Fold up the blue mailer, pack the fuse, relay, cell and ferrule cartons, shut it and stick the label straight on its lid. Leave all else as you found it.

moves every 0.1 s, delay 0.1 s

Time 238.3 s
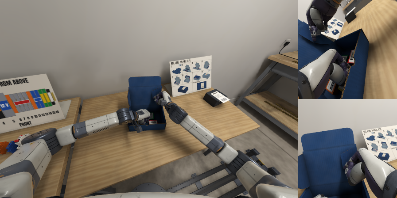C545 R511616370433558547531464588000t521543580i518545623m506544574r490540566l478539560e598618274 L497650347514598512425519437000t521456580i517453624m506456574r490460566l478461560e398600291 E500545

R533500475487490503500
R540501487485488502500i499506502
R541498497487488500500i499502501 L499503500
R530485501496491493500i500499500e534448505 L496482497499501501500
R515473499507493485500 L491459492500502501500
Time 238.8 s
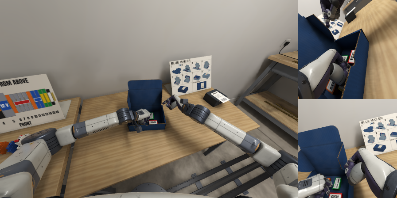C545 R527616358425563522516485598000t521544580i517550625m506544575r490540566l478539560e622598270 L497649347514598512425518437000t521456580i517451625m506456574r490460566l478461560e397600291 E500545

R505466496513494481500 L482447484503504499500i500502500
R504466494514495481500 L472452476505505497500i501507498
R504467495514495482500 L461464475505506495500i501507498
R504469496514494482500 L454474480503507494500i501505499
R503472498512495483500 L452485488500508494500i501504499
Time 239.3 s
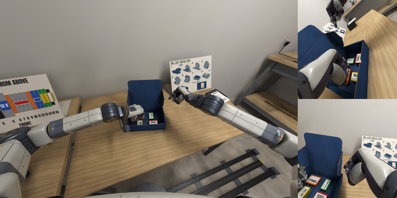C545 R533601357444578528498465593000t521544580i517547624m506544575r490540566l478539560e628585272 L486628338518597516421524443000t521456580i517449625m506456574r490460566l478461560e382587284 E500545

R502475498510496485500 L454491495499509493500i500502500
R500479500509497488500 L457495503497508494500
R496483503509499491500 L461496509496508494500e489491481
R493487506508501493500 L467496513495510494500e497507488
R491487507507503494500 L469497515494511495500e501511496
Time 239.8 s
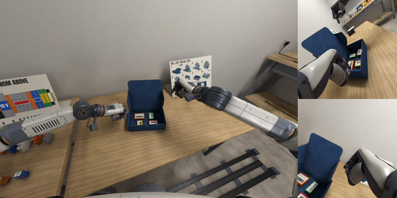C545 R534588357462583541482450585000t521544580i517547624m506544575r490540566l478539560e628579276 L463623337530595511417532454000t521456580i517453624m506456574r490460566l478461560e368573268 E500545

R485485511508505494500e483505524 L471497528493512495500
R479484516510507494500 L476497543492512496500
R475483520511507494500 L483498553492512496500
R476485520511507495500 L489500555492512497500
R477484520511508495500 L499503553494511497500
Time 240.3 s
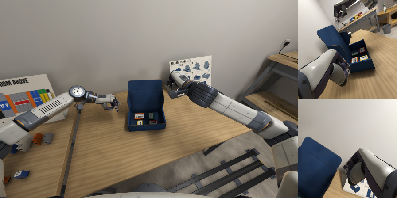C545 R526580364475579557483439577000t521544580i517547624m506544575r490540566l478539560e617583290 L450621353539592492412534468000t521456580i517453624m506456574r490460566l478461560e376581278 E500545

R476483519511508494500 L513507549495509497500
R476485517510507494500 L523512541496507497500
R479492513508505496500 L525513531497505497500
R483497510505504497500e479501514 L523512524498503498500
R485499507504504498500e483501511 L521510521499503498500
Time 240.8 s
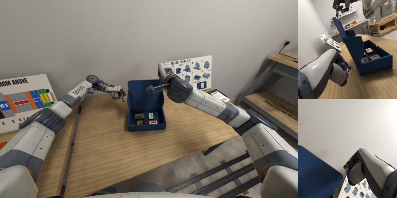C545 R514573373490569572485428567000t521544580i517547624m506544575r490540566l478539560e599586303 L457624375543587477410539479000t521456580i517453624m506456574r490460566l478461560e403584304 E500545

R481502507504503498500e478502511 L528512516499503498500
R473509509503503498500e470506512 L542518510499502498500
R468514511503504497500e465508512 L551522504499501498500
R465516510503504497500e463508510 L554523500499500498500
R472513507502503498500 L543518498500500498500
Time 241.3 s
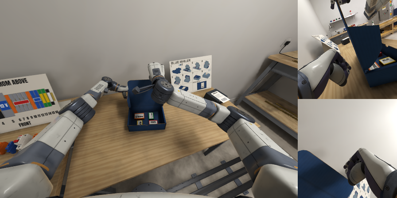C545 R503575378498565576486424564000t521544580i517547624m506544575r490540566l478539560e585588309 L475632381546585473411542482000t521456580i517453624m506456574r490460566l478461560e430582316 E500545

R486507503 L524509498
hold
hold
hold
Rt501501500
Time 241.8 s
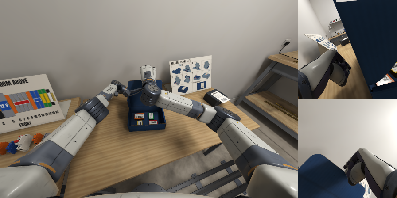C545 R496579380501563577487423563000t521544580i517547624m506544575r490540566l478539560e578590311 L487637381547584474412544482000t521456580i517453624m506456574r490460566l478461560e442582317 E500545

hold
R500504496 L500502499e489507497
R500510487 L501504495500499500500e468517492
R500517479500499500500 L502505490e461521487
R501520477t500498501 L503504487e466518487
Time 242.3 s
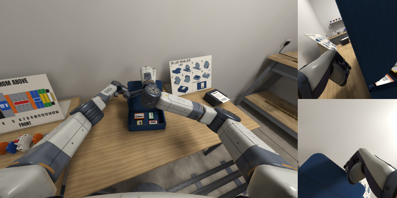C545 R496579377501563578487423562000t521547579i517548625m506544575r490540566l478539560e578591311 L487637380547584474412544482000t521456580i517453624m506456574r490460566l478461560e436585316 E500545

R501522479t500497502 L504503488
R502522482499500499500t500497502 L503503490
R502522482t500496502 L502502492
R502520482501501499500t501495503e505510492 L502502494
R502514480504500500500t501495503 L501500495
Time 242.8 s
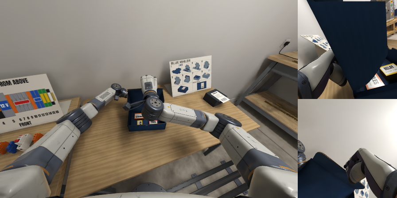C545 R497585365500563577486423563000t521547579i517549625m506544575r490540566l478539560e580596307 L489638373547584474412544481000t521456580i517453624m506456574r490460566l478461560e423591310 E500545

R502512479509500501500t500495503 L501500496
R502515478513500503500
R501517480514500503500t500496502
R501519481512500502500e505514487 Li500498501
R501517485512500503500e504511490
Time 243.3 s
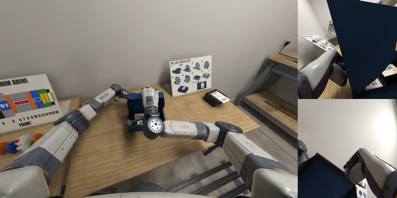C545 R497590354498549587489413548000t521543581i517547624m506544575r490540566l478539560e583603301 L489638372548584474412544481000t521456580i517453624m506456574r490460566l478461560e420593308 E500545

R501516490515500503500t500499501e503511489
R500515496517501503500e501510491
R500513499517500504500e499507493 Li499498501
R499512500517500504500t500500501e497506495
R500513499516500503500t500501499e496507496
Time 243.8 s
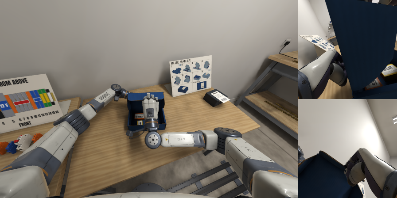C545 R498596351496523597495403523000t521542582i517549625m506544575r490540566l478539560e585607297 L489638372548584474412544481000t521456580i517452625m506456574r490460566l478461560e420593308 E500545

R499511497504501500500t500502499e497506497
R498506496487503496500t500502499e497504498
R498501496483503495500i501496499
hold
Ri501495498 Li500499500
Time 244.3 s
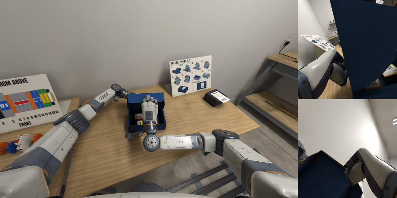C545 R497598349500528596493404528000t521544581i517550625m506544575r490540566l478539560e583609295 L489638372548584474412544481000t521456580i517452625m506456574r490460566l478461560e420592309 E500545

R499502501499500499500
hold
R499502500i501494498 Li499497501
hold
hold
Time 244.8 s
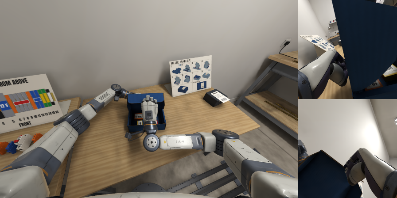C545 R497598349500529596492405529000t521544581i517550625m506544575r490540566l478539560e583609295 L489638372548584474412544481000t521456580i517452625m506456574r490460566l478461560e420592308 E500545

R499496507494500499500i500496499
R499487516487501497500i500495498
R498484522482501496500i501494498
R498487524481501495500i501493498e493485516
R498492521481500495500e493484516 Li500501500
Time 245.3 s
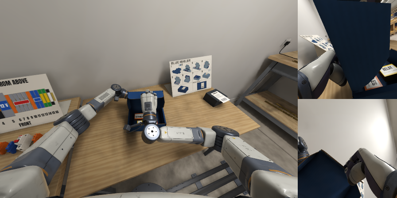C545 R497594355503546589489412546000t521544581i517548624m506544575r490540566l478539560e582607298 L489638372548584474412544481000t521456580i517451625m506456574r490460566l478461560e420592308 E500545

R498495518481500495500
R499499512483500496500i500497499
R499501507487500497500
R500505497494500499500 Li500501500
R501509487502500501500i500498499
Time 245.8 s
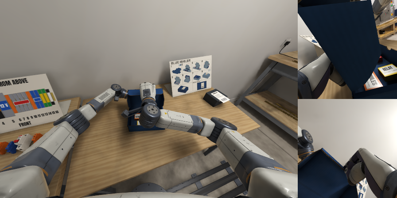C545 R496593361507568573483429568000t521544580i518544623m506544575r490540566l478539560e578601305 L489638372548584474412544481000t521456580i517451625m506456574r490460566l478461560e420592308 E500545

R502514478507500502500i500499500e507512489
R502516473510500502500e509514486
R502518472511500503500e508515484 Li500501500
R502519472511500503500i500501500e507516483
R502515479507500502500
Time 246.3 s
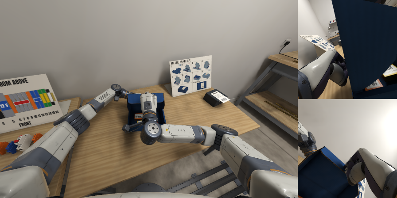C545 R497598349505558582486420558000t521544581i517546624m506544575r490540566l478539560e580606300 L489638372548584474412544481000t521456580i517452625m506456574r490460566l478461560e420593308 E500545

Ri500498499
R500503498501500500500i499500500
hold
Ri500499500
hold
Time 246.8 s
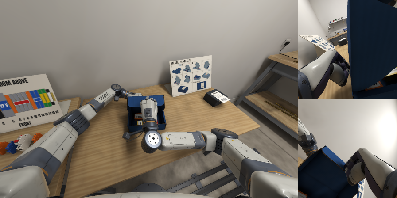C545 R497601345504554584486417554000t521544581i517552626m506544575r490540566l478539560e582609296 L489638372548584474412544481000t521456580i517452625m506456574r490460566l478461560e420593308 E500545

R501505496i501495499
R501512488501500501500i501493498
R502515484502500501500i501492497
hold
Ri501493498
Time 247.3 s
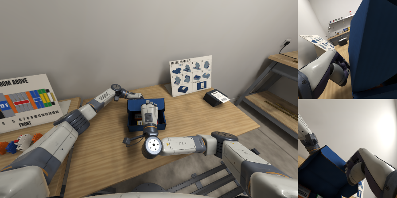C545 R498604341504552585487416552000t521544581i517548625m506544575r490540566l478539560e582611294 L489638372548584474412544481000t521456580i517452625m506456574r490460566l478461560e420593309 E500545

R500503500i501493498
hold
R500502500i501496498 Li500502499
Ri501497499
R500504498i500500499 Li500502499
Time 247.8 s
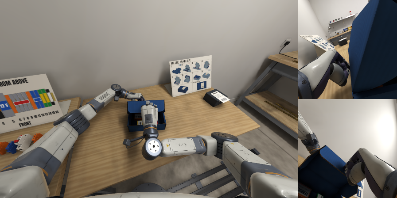C545 R498604341504552585487416552000t521544580i518544623m506544575r490540566l478539560e582612293 L489638372548584474412544481000t521456580i517453624m506456574r490460566l478461560e420593308 E500545

R500515490500501500500e500505495
R501526484i500498499
R501532484498501499500i500501500 Li500501500
R501533488496500499500
R500531493494500499500i499502501e502507491 Li500502499
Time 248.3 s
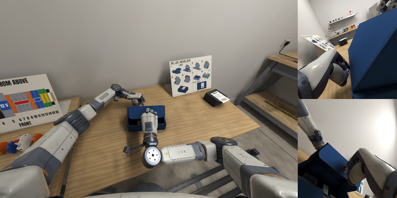C545 R498614335505554584487417554000t521543580i518545623m506544575r490540566l478539560e582615290 L489638372548584474412544481000t521456580i517453624m506456574r490460566l478461560e420593309 E500545

R500529496493500498500i499503501 Li500501500
R500525497494500498500i499502501
R500522497495500499500i500501500
R501521497
R501519498i499502501
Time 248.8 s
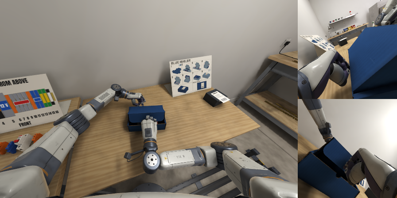C545 R498626332506562578485423562000t521544581i518544623m506544575r490540566l478539560e583618286 L489638372548584474412544481000t521456580i517453624m506456574r490460566l478461560e420592308 E500545

R501512498i499502501
R500504499i500501501m500500499
Ri500501501
hold
L500500500i500500499
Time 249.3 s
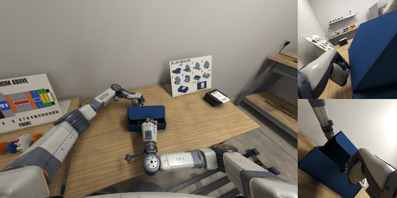C545 R498630331506562578485423562000t521544581i518547624m506544574r490540566l478539560e583620283 L489638372548584474412544481000t521456580i517453624m506456574r490460566l478461560e420592308 E500545

R501498489502500501500e501500499 L499490503i500500499
R502495472505499501500e501504493 L499474508i500499500
R503484466509499502500e502510483 L498461504
R502470473511500503500e501511483 L499458492501498502500i500499501
R501460484511500503500e499505492 L498459479502496503500
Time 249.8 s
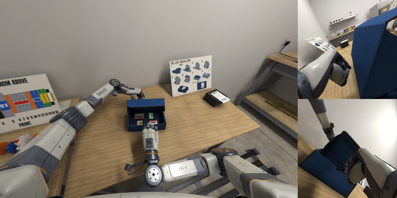C545 R499625321504555584486417555000t521544581i517548624m506544574r490540566l478539560e583621280 L489627373547584474412544481000t521456580i517452624m506456574r490460566l478461560e418589309 E500545

R500457493511500502500e498504494 L498462471503495502500
R500460502509500502500e497503497 L498468467503495502500i500501500
R500465510507500502500 L500476464503495502500
R499475519 L501487467502496502500
R498489527502500500500 L502499472501497501500
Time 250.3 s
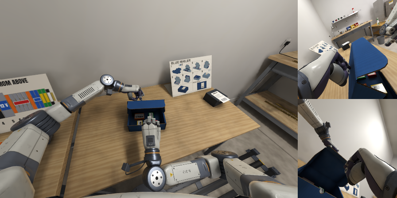C545 R499605321502541591490410541000t521544581i517548624m506544574r490540566l478539560e583623278 L488611358545588483412540475000t521456580i517452625m506456574r490460566l478461560e397584300 E500545

R498503528 L502505481501499501500
R499514522499500500500e503495506 L501506489
R499519516497500500500e502497503 L503507491
R499517512496500499500
R499514510496501499500i497516508 L504507492i501503499
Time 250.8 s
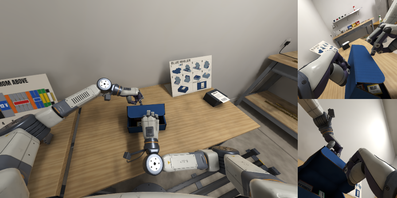C545 R499609331502544590489411544000t521544580i520533617m506544574r490540566l478539560e583621282 L488611353544589487412540473000t521456580i517450625m506456574r490460566l478461560e390583295 E500545

R500513510496501499500i496518508 L503508492499501501500i501504499
R499510508i496519508 L503508493
R500504506i496518507 Li501505498
Ri496517506 Li501507498
Ri496519506 Li501506498
